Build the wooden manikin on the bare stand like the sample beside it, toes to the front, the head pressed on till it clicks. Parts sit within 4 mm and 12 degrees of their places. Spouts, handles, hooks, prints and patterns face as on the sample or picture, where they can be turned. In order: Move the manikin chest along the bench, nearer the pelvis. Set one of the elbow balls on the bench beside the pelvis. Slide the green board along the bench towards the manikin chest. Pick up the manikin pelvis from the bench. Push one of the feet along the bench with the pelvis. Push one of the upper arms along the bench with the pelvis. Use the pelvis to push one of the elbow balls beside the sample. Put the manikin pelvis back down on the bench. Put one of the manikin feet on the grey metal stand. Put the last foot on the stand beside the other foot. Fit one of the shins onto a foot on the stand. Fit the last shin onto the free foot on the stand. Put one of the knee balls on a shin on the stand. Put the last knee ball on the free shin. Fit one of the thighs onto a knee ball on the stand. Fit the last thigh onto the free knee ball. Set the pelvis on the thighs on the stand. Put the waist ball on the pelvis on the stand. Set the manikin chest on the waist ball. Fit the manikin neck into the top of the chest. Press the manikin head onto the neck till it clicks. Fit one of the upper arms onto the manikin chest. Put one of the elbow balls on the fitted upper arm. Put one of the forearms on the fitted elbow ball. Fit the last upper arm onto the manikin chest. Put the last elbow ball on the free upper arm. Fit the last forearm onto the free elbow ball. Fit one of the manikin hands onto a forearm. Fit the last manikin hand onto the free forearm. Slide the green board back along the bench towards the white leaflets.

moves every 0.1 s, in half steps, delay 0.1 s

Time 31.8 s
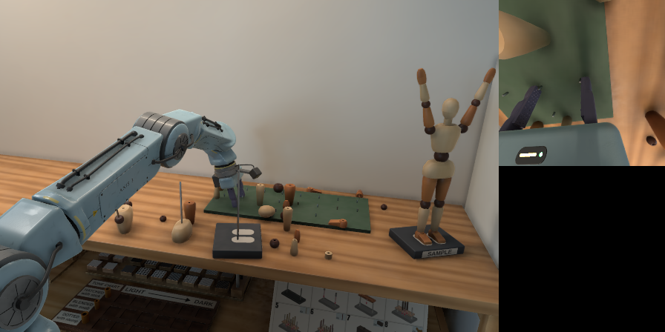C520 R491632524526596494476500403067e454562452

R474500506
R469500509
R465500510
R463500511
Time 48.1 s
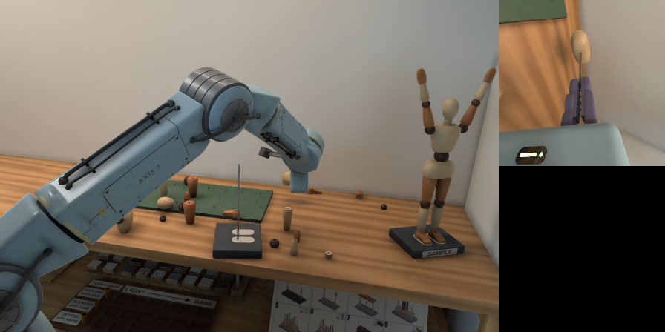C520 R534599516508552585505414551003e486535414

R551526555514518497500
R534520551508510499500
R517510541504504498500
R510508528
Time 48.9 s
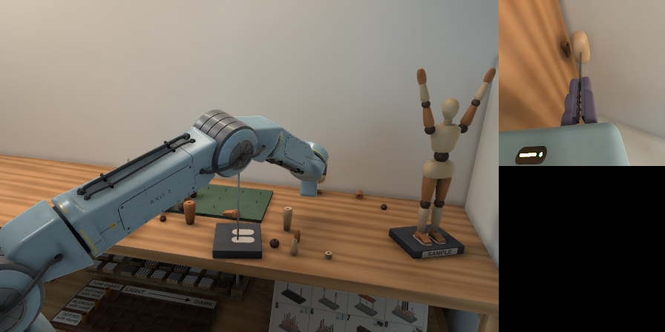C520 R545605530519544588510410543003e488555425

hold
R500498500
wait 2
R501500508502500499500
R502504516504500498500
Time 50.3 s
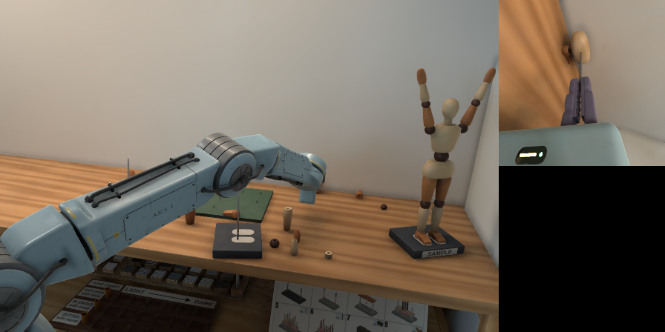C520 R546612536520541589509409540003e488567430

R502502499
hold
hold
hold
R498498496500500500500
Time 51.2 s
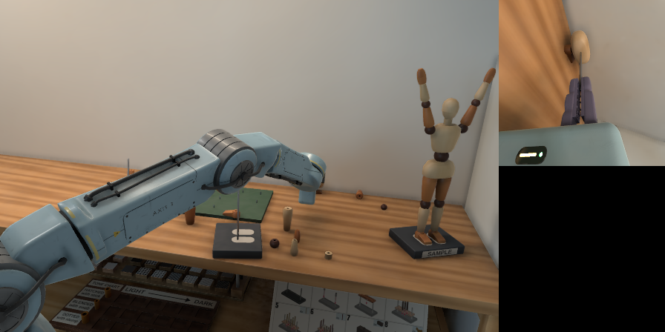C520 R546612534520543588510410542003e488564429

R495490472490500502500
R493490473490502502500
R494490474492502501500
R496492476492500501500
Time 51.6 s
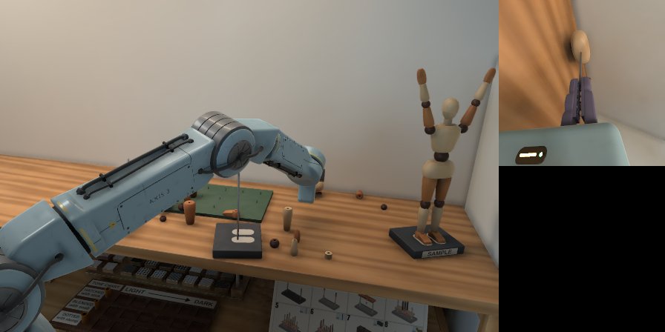C520 R544610528520549585512413548003e487555427

R496494480493500503500
R495494487494500502500
R496496491
R500498494498500501500
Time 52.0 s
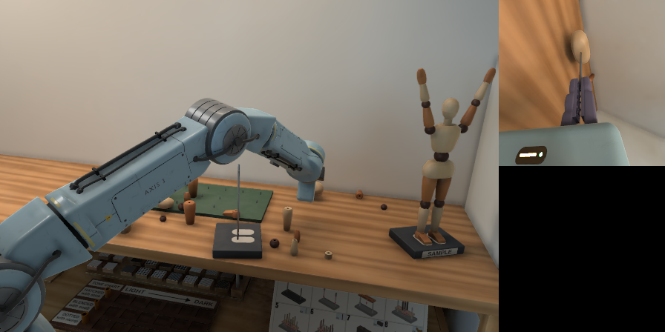C520 R543609524519555582513416553003e485549426

R500498496
hold
hold
hold
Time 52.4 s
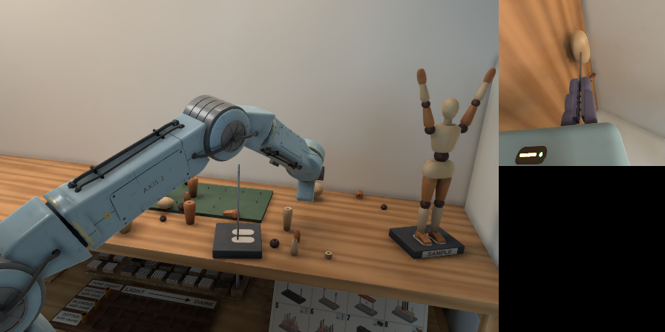C520 R543609523519556581513417554003e485548425

R500498500
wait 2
R500492500
R500486500502500499500
R502478506506500498500
R505476511510500498500
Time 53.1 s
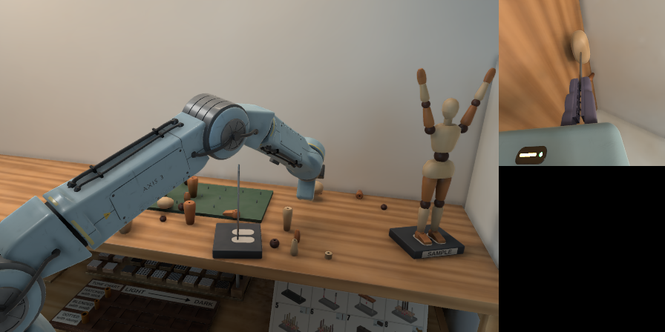C520 R543607523519555581513417554003e484547425

R507482521512500497500
R507492527510498498500
R507502527508498499500
R505502524507498497500
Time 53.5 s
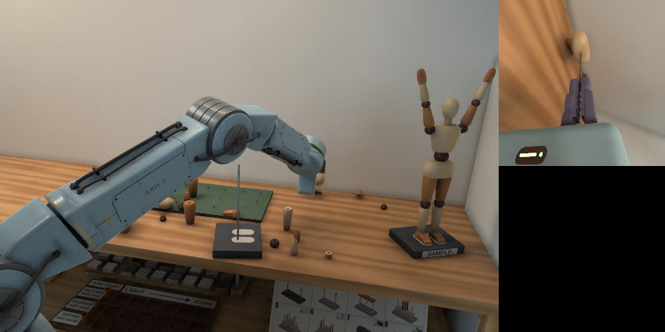C520 R544604527519549585512413548003e486550425

R505504517506500498500
R502502514504500498500
R501500508
R500500506
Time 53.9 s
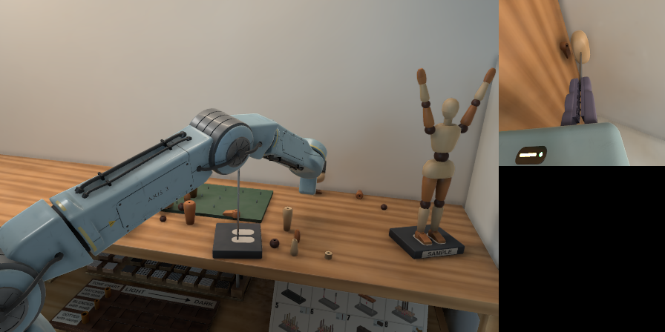C520 R545604531520546587510411544003e486555427

R502500504
hold
hold
hold
hold
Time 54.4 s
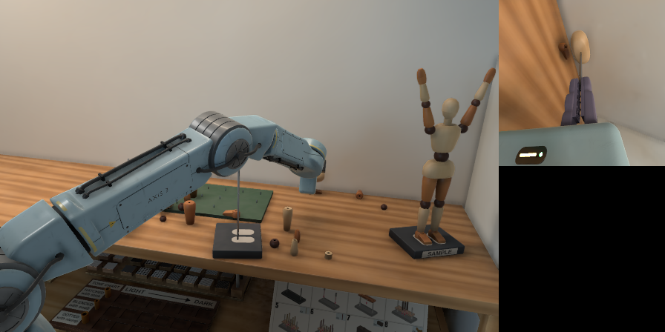C520 R545604532520546587510411544003e486556428

R502500506
R503500512498500501500
R503504518496502502500
R504504524494502502500
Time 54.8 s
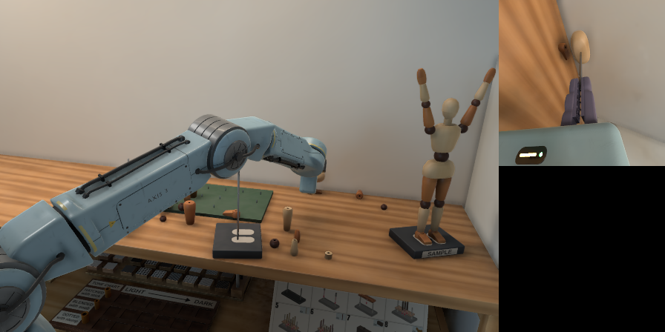C520 R546605533520547586511412546003e485558430

R504512524494502500500
R500518522496502500500
R501518513
R502518506498500501500
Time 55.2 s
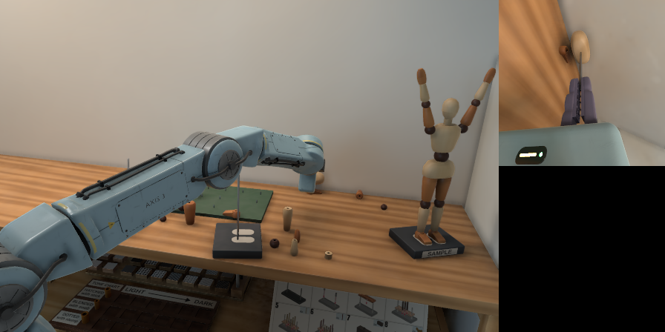C520 R546608538521551584512414549003e482567436

R501514502
R498510501
R500506500
hold
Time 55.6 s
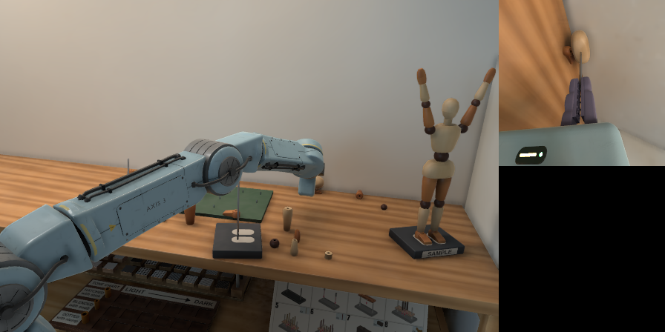C520 R546611538520552583513414550003e482570437

R500502500
R500502500
hold
hold
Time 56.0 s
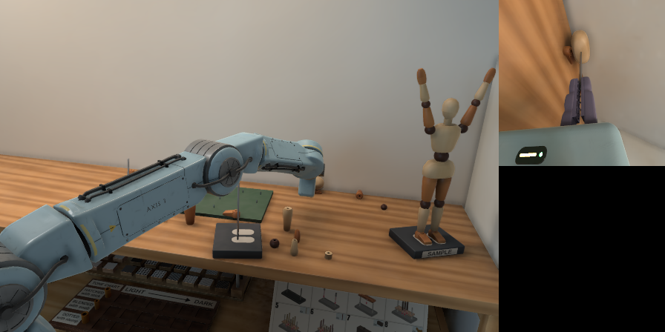C520 R547611538520551584513414550003e482571436

hold
R499502498
R500502494
R499502487
R497500482
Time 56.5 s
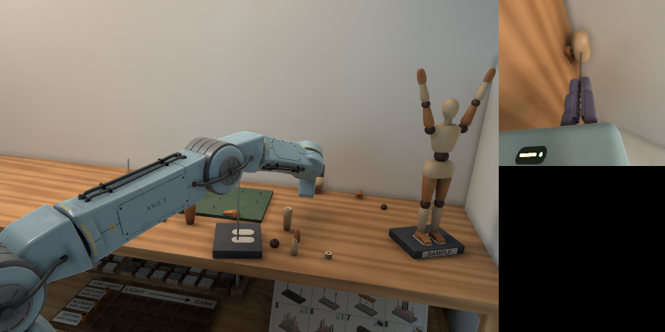C520 R546611537520551584513414549003e482570436

R496500480
R495500478
R495500478
R496500480
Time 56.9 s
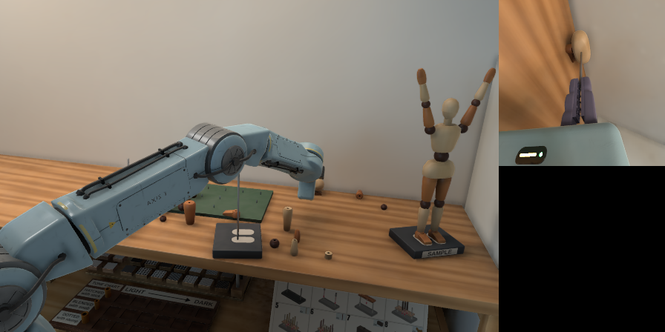C520 R545611533520551584512414549003e484562433

R496500484
R495502489
R499502492
R498500496
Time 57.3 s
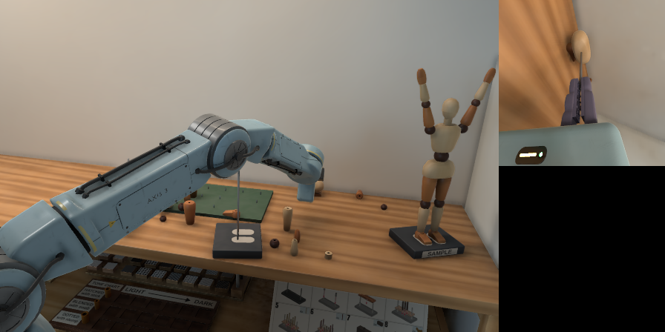C520 R545611530520551584512414549003e485558429

R498500496
hold
hold
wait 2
R498502496
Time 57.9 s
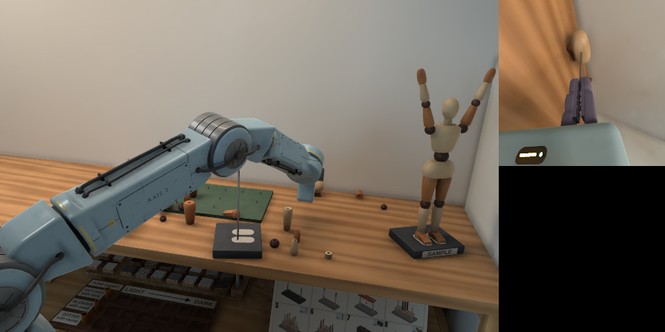C520 R544611530520551584512414549003e486557429

R499502492
R498500486
R496500480
R495500478
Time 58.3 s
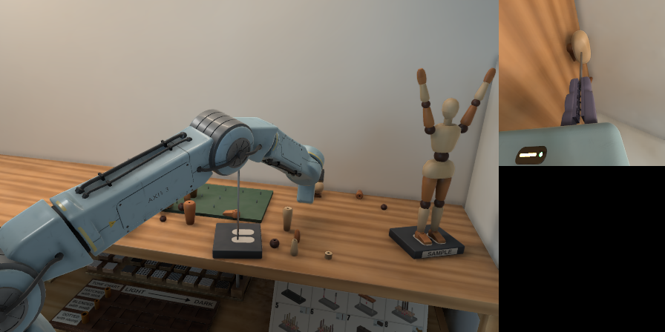C520 R544611528520551584512414549003e486555427

R493500479
R495502483
R497500486
R496500491
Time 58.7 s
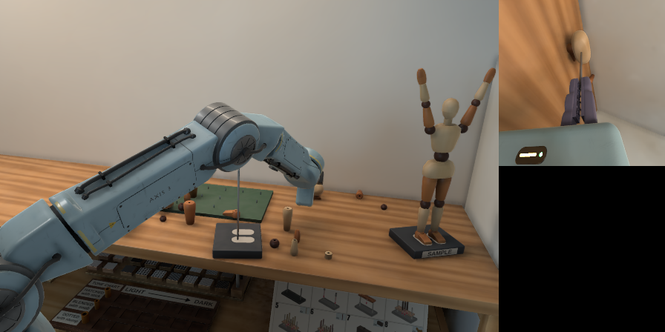C520 R543611524520551584512414549003e489551422

R497500493
hold
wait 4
R500500496498500501500
R501498491496500502500
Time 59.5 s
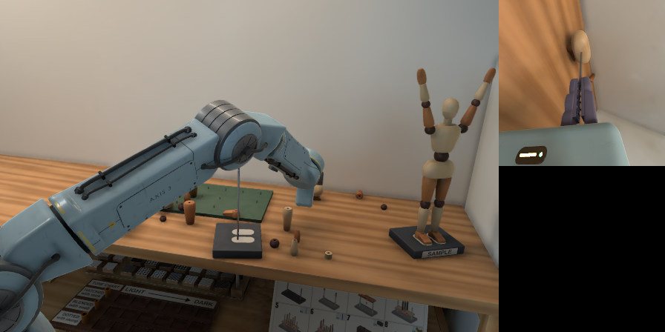C520 R542611523520551584512414549003e490550421

R500496485492498501500
R499494481490498502500
R498492475490498502500
R499492472490498502500
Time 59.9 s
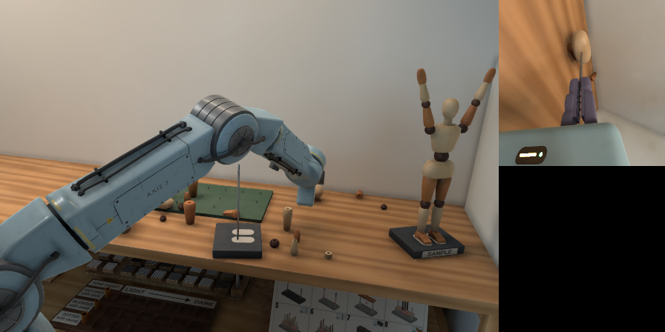C520 R543610520519554582512416553003e488547421

R500492470490498502500
R499494470490500502500
R500494470490500502500
R499494470493500503500
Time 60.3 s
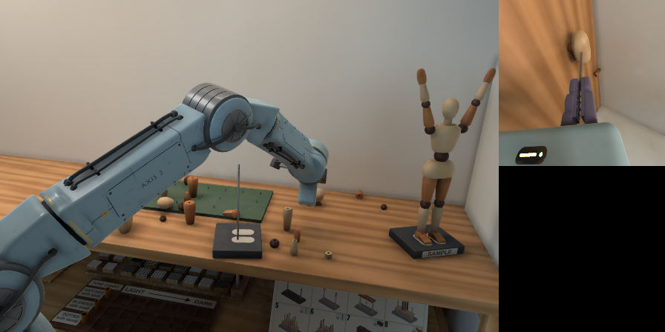C520 R542608513517560578513420559003e485541420

R499494470493500503500
R500494470492500501500
R499496470492500501500
R498496468492500501500
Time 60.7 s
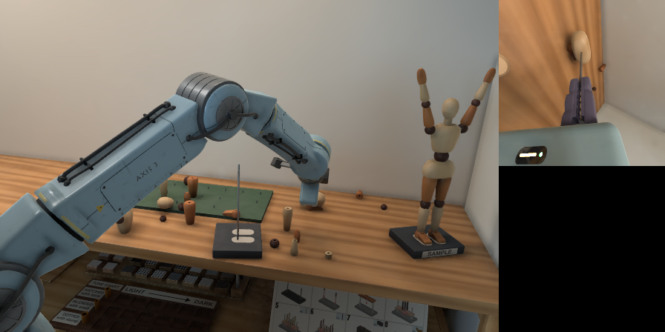C520 R542607507516565575514424563003e484537418

R500496468493500503500
R500496468494500502500
R500496468494502500500
R498496468494502500500
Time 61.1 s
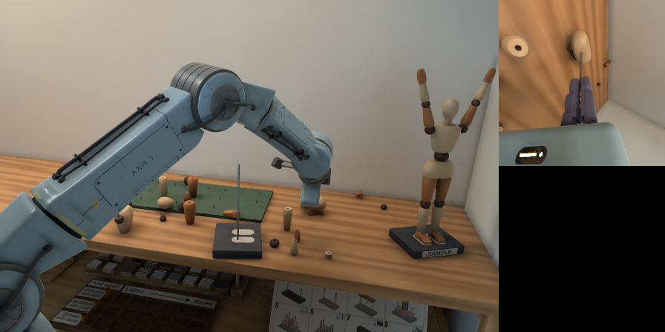C520 R542606500515568572515427567003e482532415

R499496470494502500500
R499498470494502502500
R499498472
R497498477496500502500
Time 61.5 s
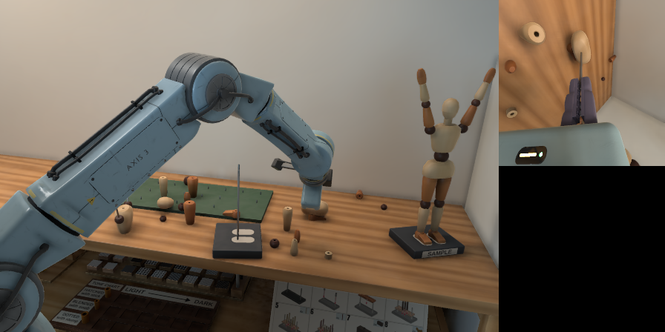C520 R542605493516571568517430569003e481528413

R499498483
R500500489
R501500493498502501500
R500500494
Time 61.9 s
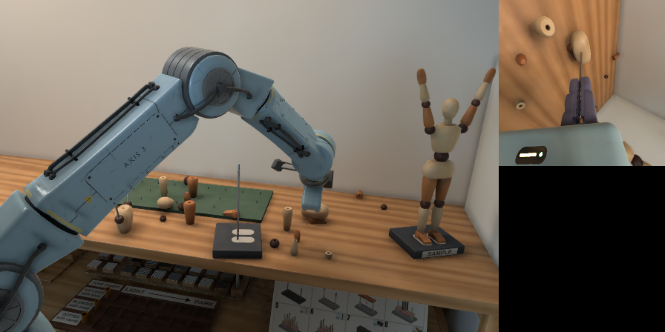C520 R541605490515572567517431570003e481526411

hold
hold
R502500499
hold
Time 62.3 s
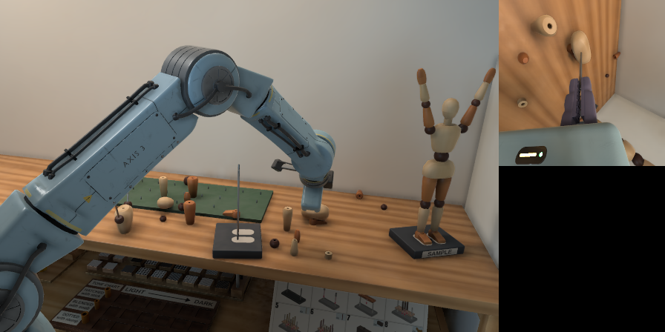C520 R541605489516573567518431571003e480526411

hold
hold
R502492504
R503482507
R509472518502500499500
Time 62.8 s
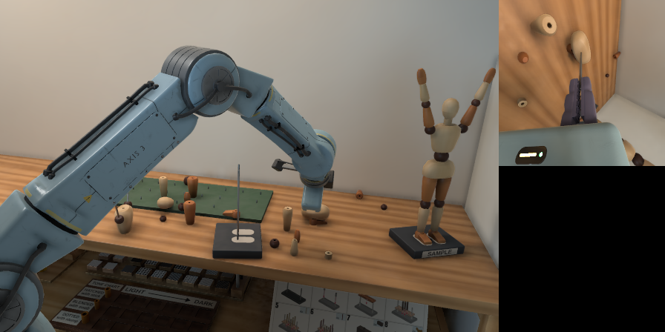C520 R542605489516573566518432571003e480526411

R518468527504500498500
R530472537507502497500
R538478545510504498500
R542490545512506497500
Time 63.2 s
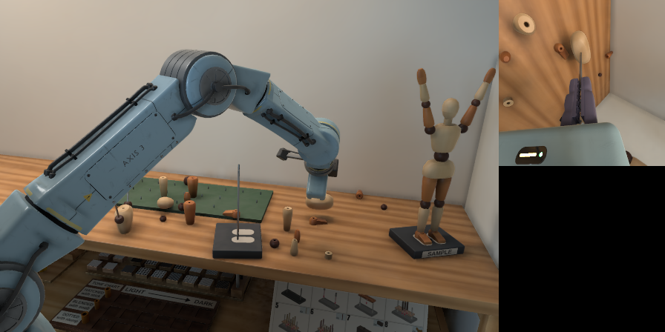C520 R545598494517571568518430569003e479528414

R541498546513506495500
R542502545515508494500
R542506545516508496500
R542512545517510495500
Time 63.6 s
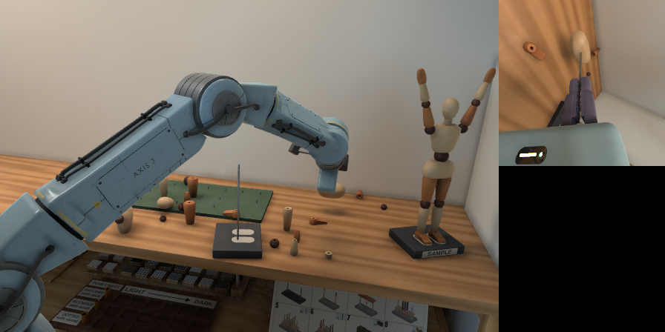C520 R555597504522565573519424562003e484538419

R541514542517510493500
R541516542518512492500
R539518542518512492500
R536520539518512492500
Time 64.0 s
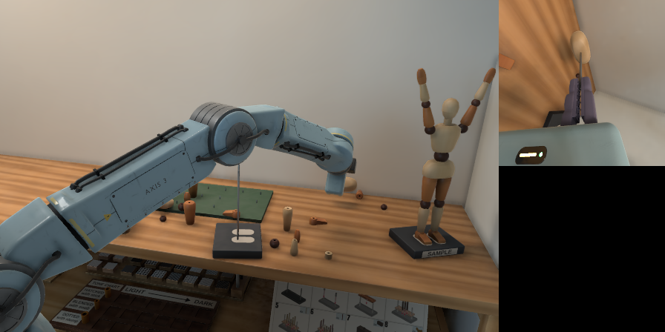C520 R564600514530554578520416551003e488552423

R530518535517512493500
R524514527513510495500
R517510519511508495500
R512506513
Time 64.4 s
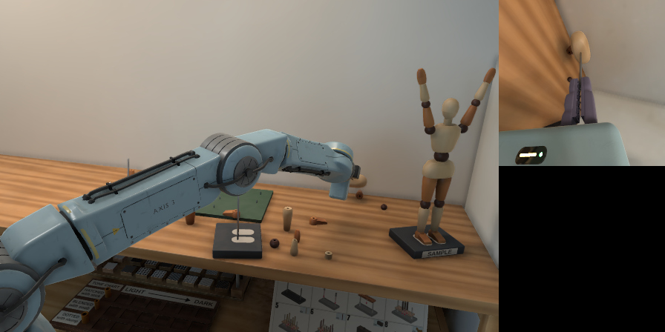C520 R570604521539544581519410539003e491567427

R508504508506504498500
R505504507
R503502503
R502502504501500497500
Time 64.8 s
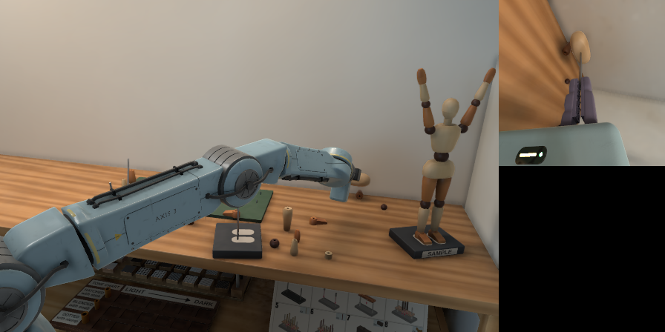C520 R572605523542540581519408535003e491572428

R501500502
hold
hold
hold
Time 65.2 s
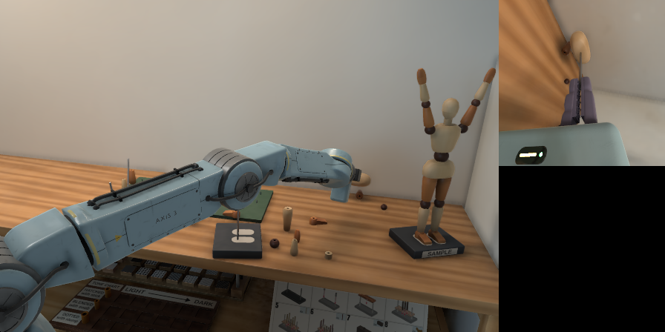C520 R573606524543539582518408535003e491573428

R502502504504502498500
R501506508506506498500
R502510514507508497500
R501514519508510494500
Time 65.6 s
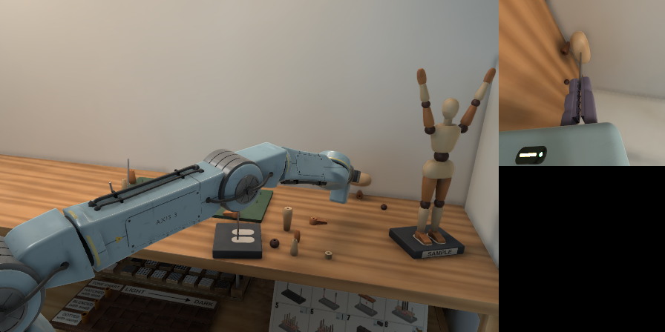C520 R573607525545537581518407532003e491574428

R501522519508510494500
R501526517509510496500
R500528511507508497500
R500528506505506496500
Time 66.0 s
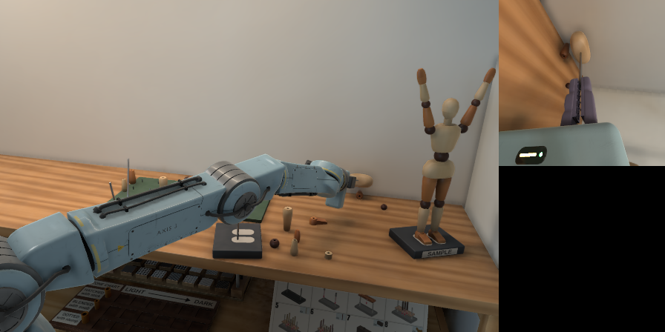C520 R573611529552530580517405525003e490581430

R502522504
R501514502
R501508502
R500506500
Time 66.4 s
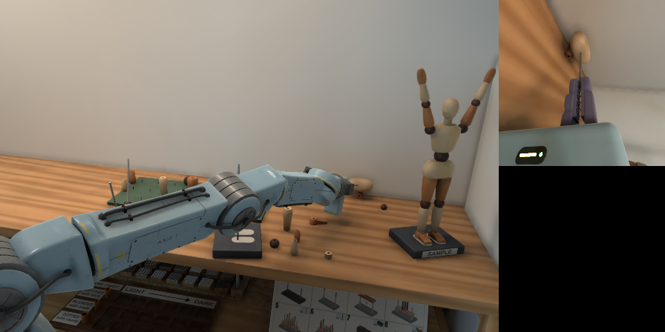C520 R573615529554528579516404523003e490587430

hold
hold
hold
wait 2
R499500498
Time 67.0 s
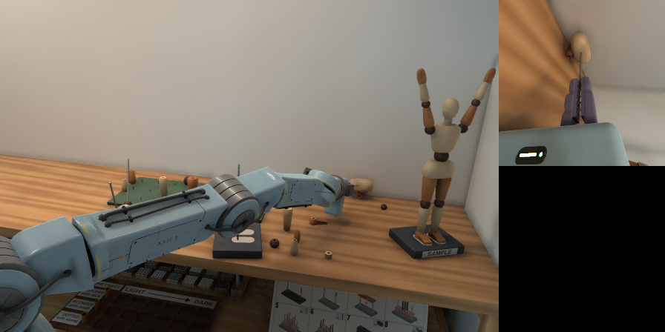C520 R573616529554528579516404523003e490588431

R500500494
R502498488497498503500
R500496485497496503500
R499496483494494502500
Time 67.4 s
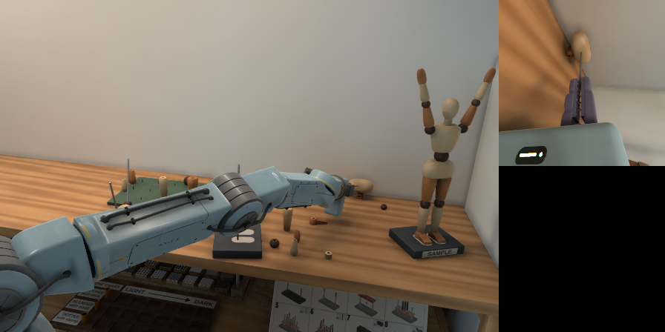C520 R573616528553529579517404523003e492586429

R501494482494494502500
R499494483494494502500
R501492480495494504500
R499494483497494503500
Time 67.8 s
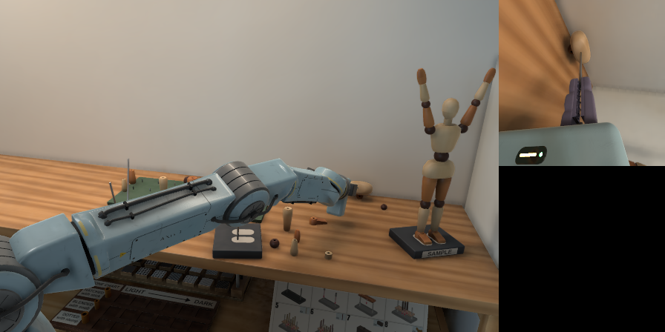C520 R573615524549533580517406528003e495579425

R498494486496496502500
R503496486496496502500
R502496488
R501498493498498501500
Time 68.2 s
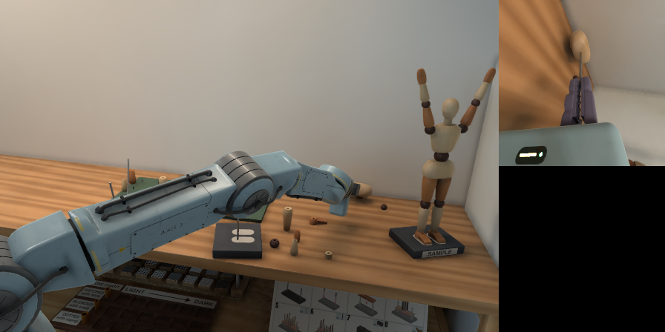C520 R573614521546537581518407532003e496573422

R501496497
R498498501500498500500
hold
hold
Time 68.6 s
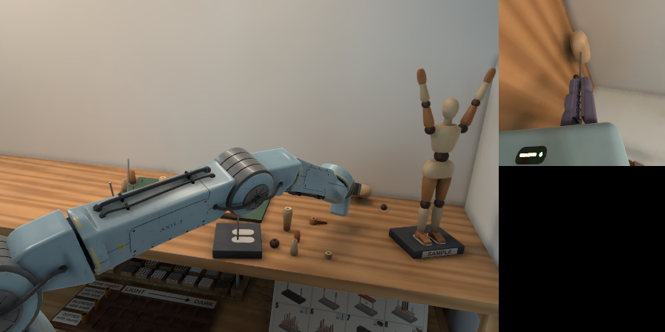C520 R572613520544538581518408533003e496572422

hold
hold
R503492501
R503482501
R500470504
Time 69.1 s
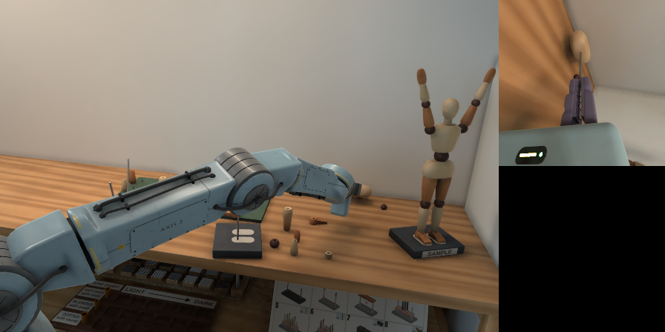C520 R573613520544538581519408533003e496572422

R501466508502502499500
R501470513
R502480514504504498500
R502488514
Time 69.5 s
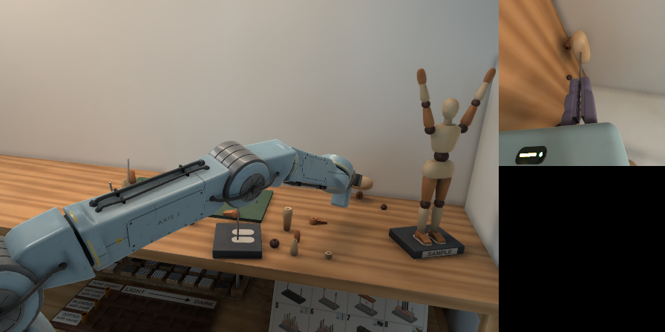C520 R573607521545538581519407533003e493569424

R501494513504502498500
R501496508
R502498506502502499500
hold
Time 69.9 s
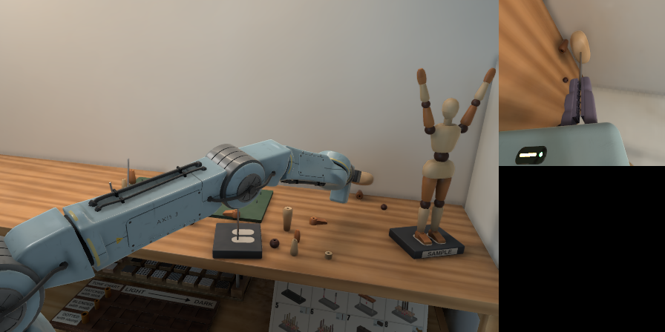C520 R573605523547536581519407530003e492571427

R499500503
hold
hold
hold
R503502501500502500500
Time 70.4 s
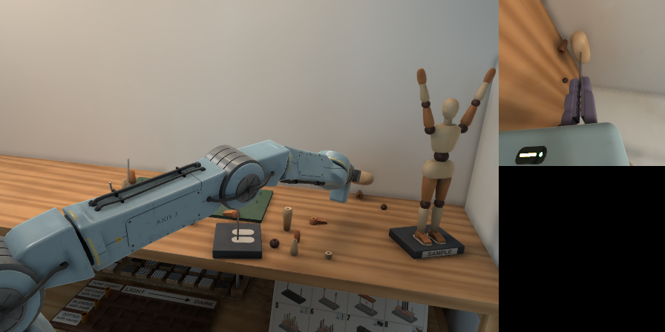C520 R573605524547536581519407530003e492572427

R505504502501504497500
R507508506501506497500
R510512504502508499500
R508518508502508499500
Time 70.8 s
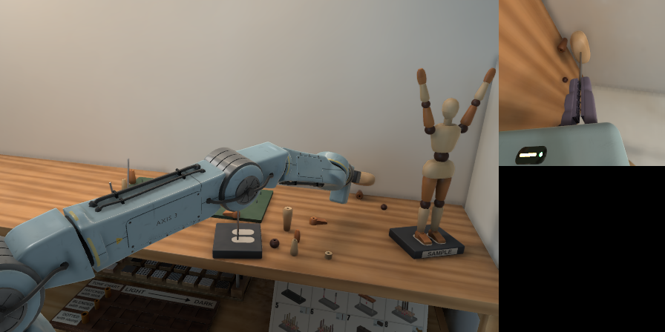C520 R574606524550535579519406530003e491574428

R505524507502508499500
R502524506502506499500
R503520501
R502514499
